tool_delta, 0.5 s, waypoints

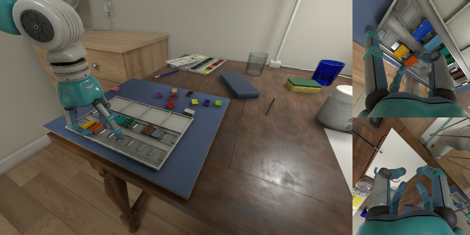R 362 58 9, 0 100 1, -87 -1 49, 34, tips 0 -24 123, 24 0 123, 0 24 123, -24 0 123. L -198 239 285, 1 100 -1, 44 0 90, 25, tips 0 20 123, 83 0 119, 0 -19 122, -75 0 122. Base. Head 29 37. Camera 267, 0 60 80, 100 0 0

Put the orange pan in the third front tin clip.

R500500500t500500500i500500500m500500500r500500500 L500500495500500500505t500502500i502500499m500497500r496500498 B500500500 E501500
